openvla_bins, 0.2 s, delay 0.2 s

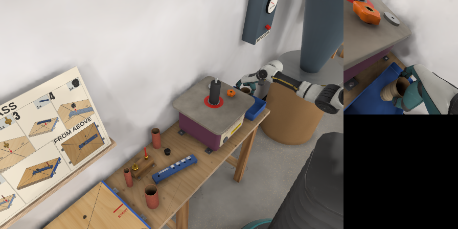R 404 -119 1499, 2 70 72, -84 -37 38, 47, tips 15 15 124, 24 77 125, 6 78 125, -10 42 56, -22 42 51. Base. Camera 1099, -2 -70 -72

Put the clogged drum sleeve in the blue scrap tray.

128 128 128 128 128 128 187 128 122 128 128 134 128 128 135 128 128 128 131 128 126 132 128 128 128
